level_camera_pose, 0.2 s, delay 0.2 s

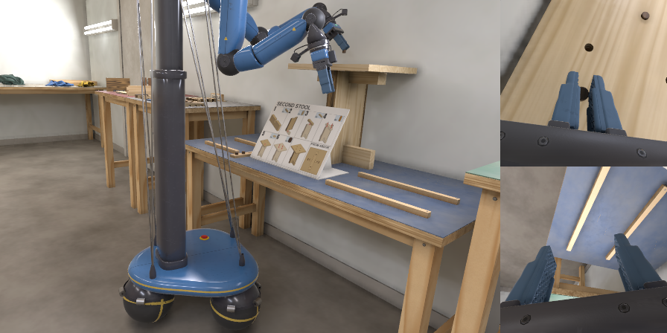R 258 44 1197, 28 95 -13, 35 3 94, 67. L 435 -132 1744, 53 74 -42, -62 0 -78, 15. Base. Camera 1089, 1 26 97, 100 -4 0
R565511549528595487535503594067 L609467686553574458438500422015 B500500500

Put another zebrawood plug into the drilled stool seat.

L621476674552576461440500420000
